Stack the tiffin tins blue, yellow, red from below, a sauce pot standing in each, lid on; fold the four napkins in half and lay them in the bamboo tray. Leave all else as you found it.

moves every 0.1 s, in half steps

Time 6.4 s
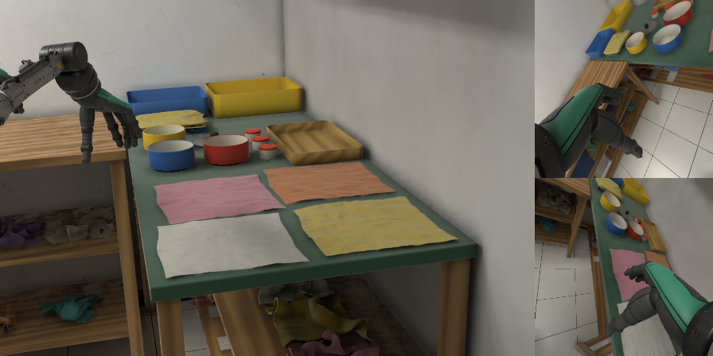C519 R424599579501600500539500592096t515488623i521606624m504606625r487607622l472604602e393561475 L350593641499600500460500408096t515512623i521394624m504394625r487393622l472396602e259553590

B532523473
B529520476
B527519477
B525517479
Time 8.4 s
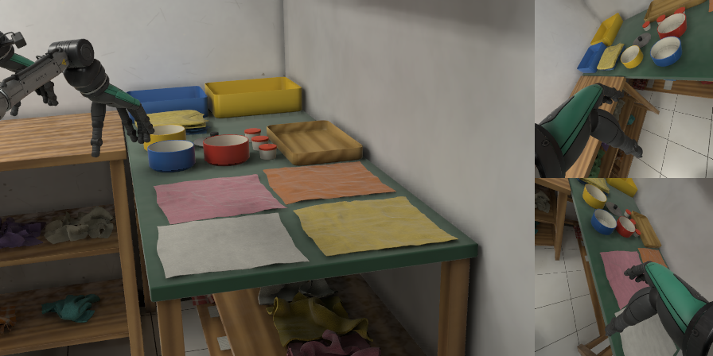C519 R428599589501600500551500586096t515488623i521606624m504606625r487607622l472604602e383563491 L362593660499600500449500414096t515512623i521394624m504394625r487393622l472396602e266555624

Re513528502 Le504528512
Re513532502 Le504532512
Re514534505 Le505532513
R500496500e515534506 Le507534515
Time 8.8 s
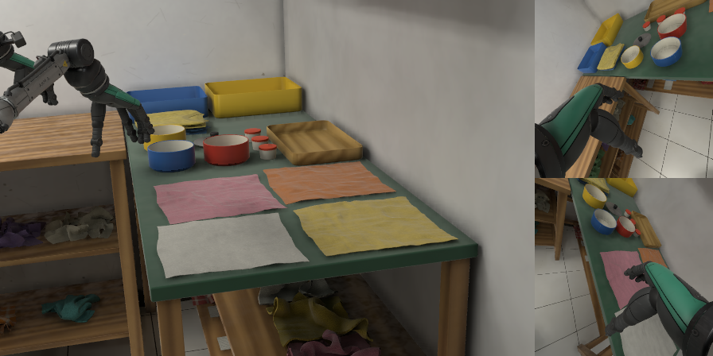C519 R427599589501600500551499586096t515488623i521606624m504606625r487607622l472604602e386570491 L362593660499600501449500414096t515512623i521394624m504394625r487393622l472396602e267562626

Re518534506 Le508534513
Re518534506 Le510534514
Re517534507 Le510534514
Re517534507 L500498500e510534514
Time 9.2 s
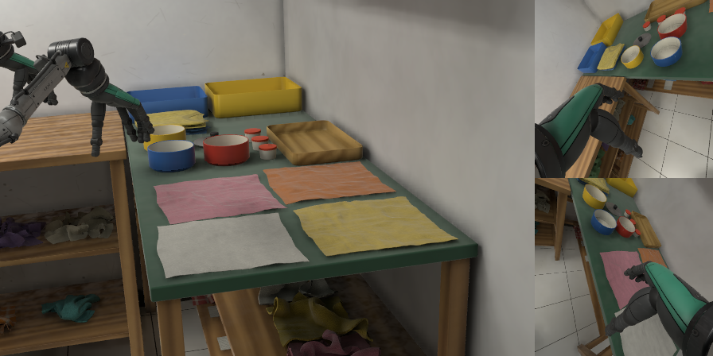C519 R428598589501600500551499586096t515488623i521606624m504606625r487607622l472604602e389577492 L362593660499600501449500414096t515512623i521394624m504394625r487393622l472396602e268569629

Re516530509 Le510530514
R499500502e514526508 L500500500e509526511
Re513522506 Le507522510
R500500500e509518504 Le507518507
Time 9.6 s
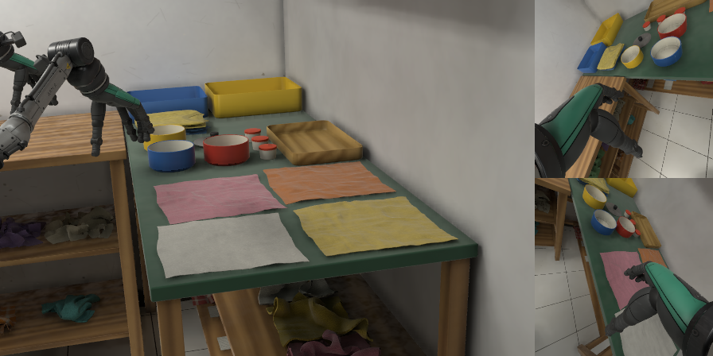C519 R427598589501600500551499586096t515488623i521606624m504606625r487607622l472604602e392583493 L362593660499600500449500414096t515512623i521394624m504394625r487393622l472396602e270575632

Re507514505 L500500500
R500502500
R500502500
hold
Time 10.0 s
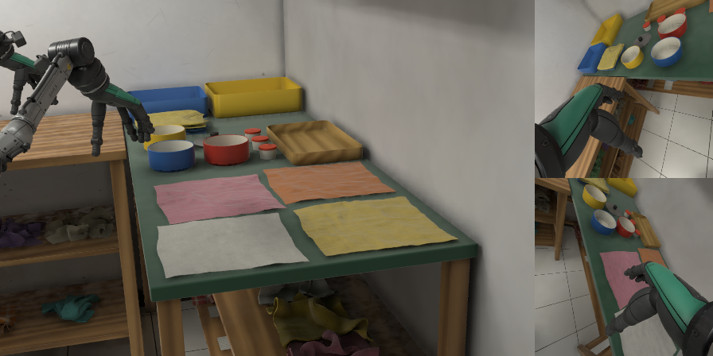C519 R428598589501600500551499586096t515488623i521606624m504606625r487607622l472604602e393585494 L362593660499600501449500414096t515512623i521394624m504394625r487393622l472396602e271576633

hold
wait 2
B502500498
B505501495
L500502500 B509503490
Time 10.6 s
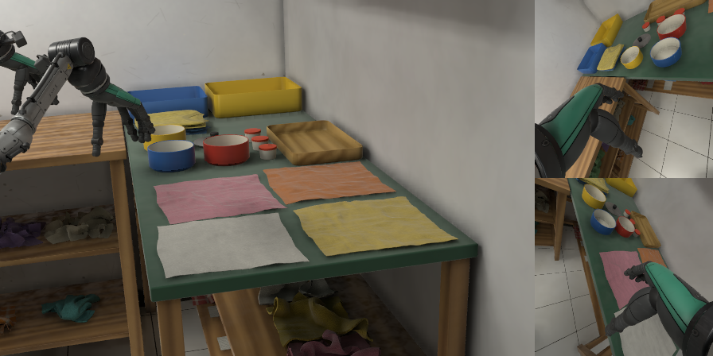C519 R428598589501600500552499586096t515488623i521606624m504606625r487607622l472604602e393585494 L363593660499600501448500414096t515512623i521394624m504394625r487393622l472396602e272576634

B513505484
B518506479
B522506475
B526507471
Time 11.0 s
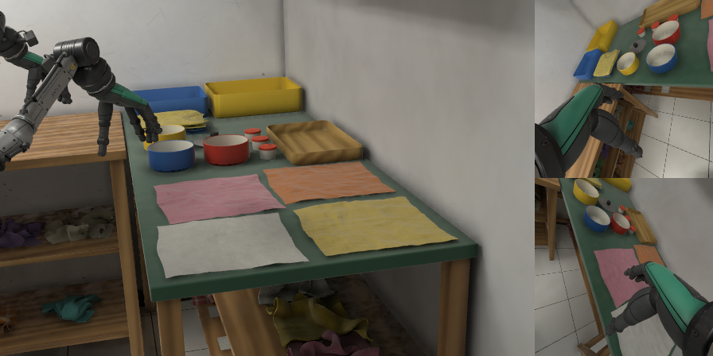C519 R432598588501600500556499583096t515488623i521606624m504606625r487607622l472604602e392585496 L371593663499600501444500417096t515512623i521394624m504394625r487393622l472396602e278577642

B529508466
B532509462
R499500502 B535510458
B539511455
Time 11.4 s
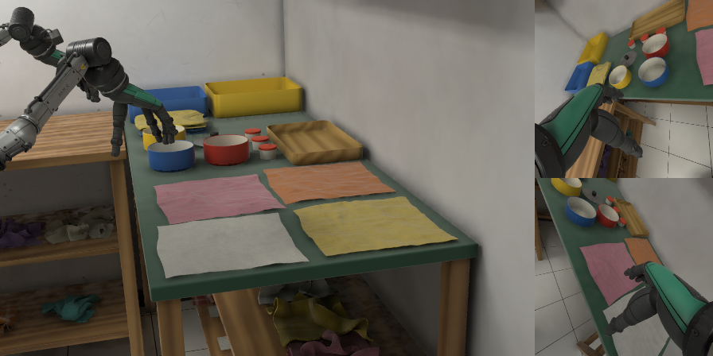C519 R440598586501600500565499576096t515488623i521606624m504606625r487607622l472604602e390585498 L388593667499600501435500424096t515512623i521394624m504394625r487393622l472396602e293577656

B541511452
B543511450
B544512449
B546513448
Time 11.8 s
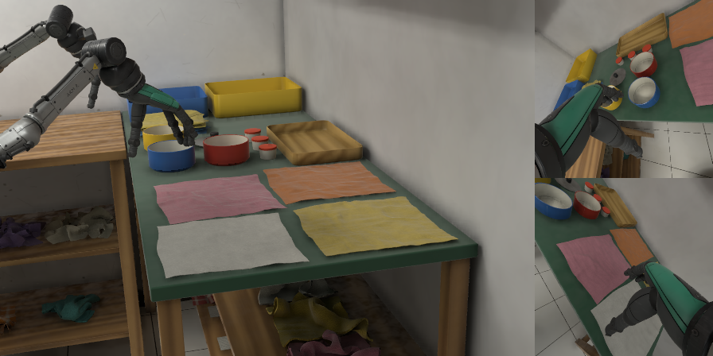C519 R451599582501600500575499566096t515488623i521606624m504606625r487607622l472604602e388585502 L410593670499600501425500434096t515512623i521394624m504394625r487393622l472396602e315577672

B546513447
B547512446
B546512446
B546512446
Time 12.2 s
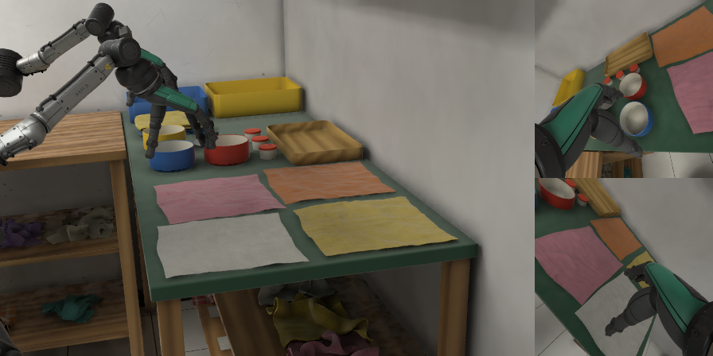C519 R461598577501600500584499554096t515488623i521606624m504606625r487607622l472604602e387585507 L435593669500600501416500446096t515512623i521394624m504394625r487393622l472396602e341577686

B545512448
B544511450
B541511452
B539511454
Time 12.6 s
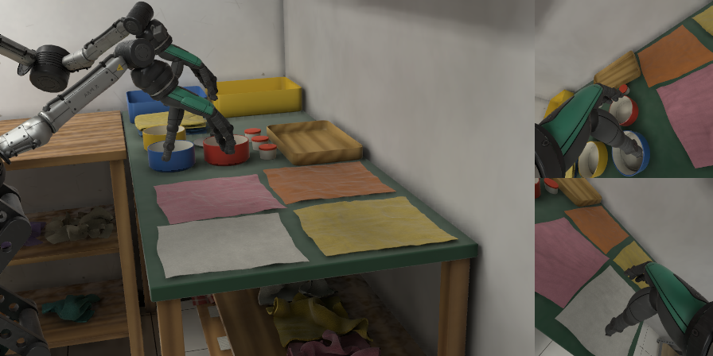C519 R471599570501600500591500541096t515488623i521606624m504606625r487607622l472604602e387585511 L458593665500600501409500459096t515512623i521394624m504394625r487393622l472396602e367577695

B536511457
B534509461
B530508465
B527508469
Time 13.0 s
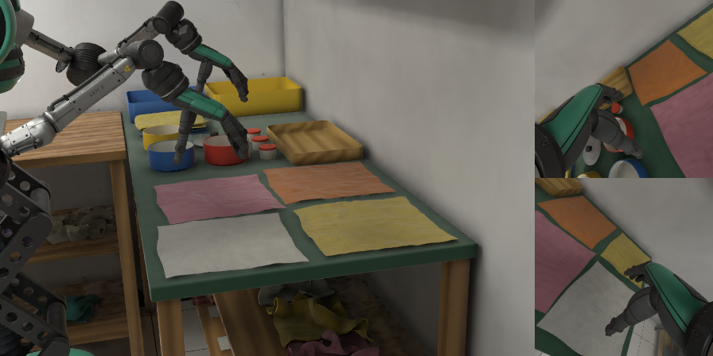C519 R477599563501600500595500530096t515488623i521606624m504606625r487607622l472604602e387585515 L475593659500600501405500470096t515512623i521394624m504394625r487393622l472396602e389577700

B523507473
B519506478
B515504483
B510503488
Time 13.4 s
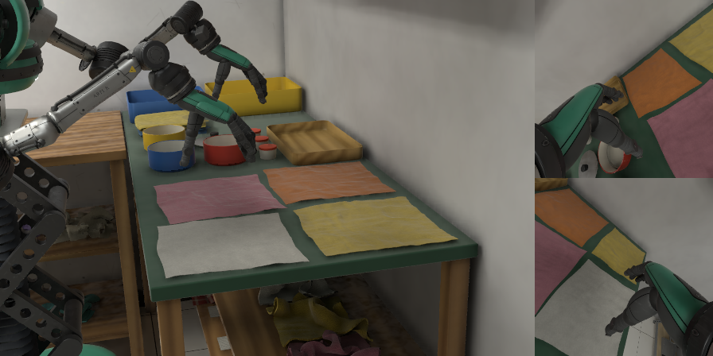C519 R480599559500600500597500523096t515488623i521606624m504606625r487607622l472604602e388585517 L485593655500600501403500477096t515512623i521394624m504394625r487393622l472396602e401577701

B506502492
hold
hold
hold
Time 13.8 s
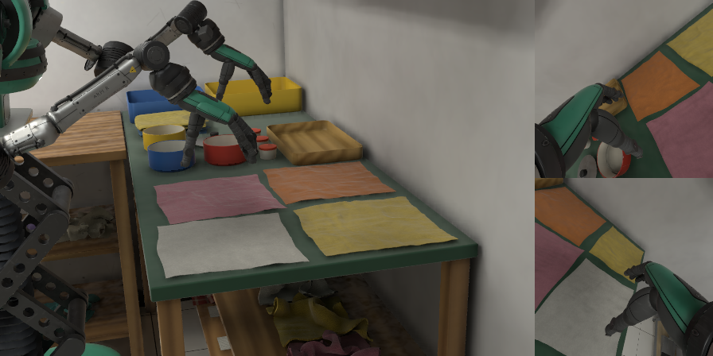C519 R480599558501600500598500522096t515488623i521606624m504606625r487607622l472604602e387585517 L487593654500600501402500478096t515512623i521394624m504394625r487393622l472396602e404577701

hold
hold
hold
B504500500
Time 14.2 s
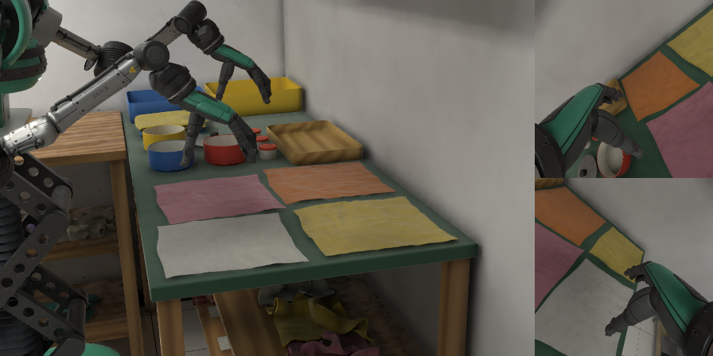C519 R481599558501600500598500522096t515488623i521606624m504606625r487607622l472604602e387585517 L487593654500600501402500478096t515512623i521394624m504394625r487393622l472396602e404577701

B513500500
B523500500
B529500500
B529500500
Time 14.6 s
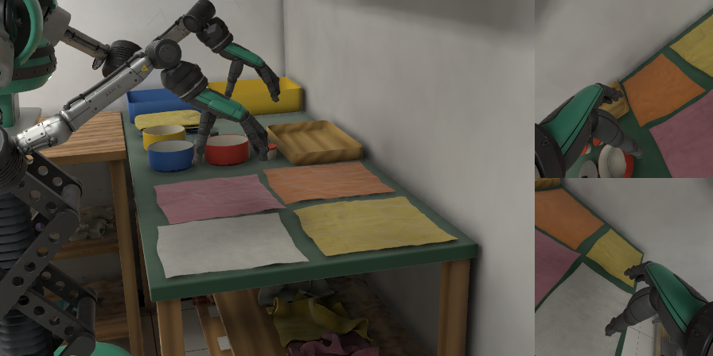C519 R488598560501600500598499522096t515488623i521606624m504606625r487607622l472604602e395585519 L494593655500600501402500478096t515512623i521394624m504394625r487393622l472396602e411577703

B524500500
B515500500
hold
hold
